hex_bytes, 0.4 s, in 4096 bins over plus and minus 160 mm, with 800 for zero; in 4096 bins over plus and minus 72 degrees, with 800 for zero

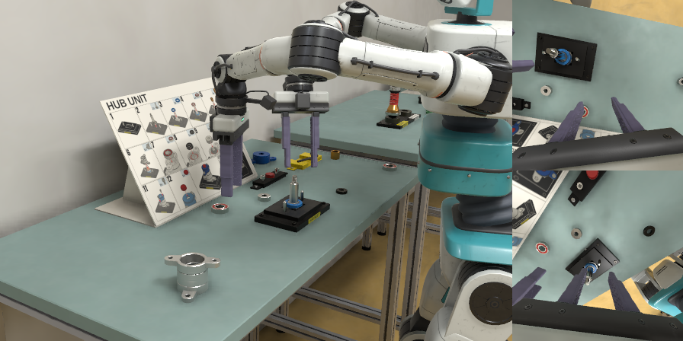R 113 416 1339, 3 94 -33, 99 1 11, 52. L -47 443 1246, 0 100 0, -23 0 -97, 66. Base. Camera 531, 1 31 95, 100 -2 0

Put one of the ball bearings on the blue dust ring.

CDFA4B6AF82788E87D98661E598A427FD8027E87BF800800800
